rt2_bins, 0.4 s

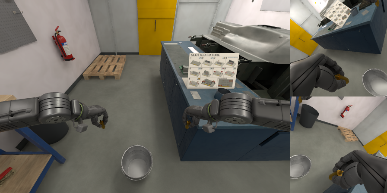R 422 -185 938, 0 0 -100, 87 50 0, 7, tips 12 29 104, 21 47 105, 4 50 105, -8 36 47, -19 35 43. L 424 186 937, 0 0 -100, -86 51 0, 8, tips 12 -28 105, 19 -48 105, 5 -49 106, -8 -36 47, -18 -35 43. Base. Head 0 40. Camera 138 0 1331, 76 0 -65, 0 -100 0

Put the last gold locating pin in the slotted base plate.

0 128 128 128 128 128 128 255 128 128 128 128 128 128 128 128 128 128 128 128 128 128 128 128 128 128 128 128 128 255 127 128 127 128 127 128 128 128 128 128 128 128 128 128 128 134 24 128 128 128
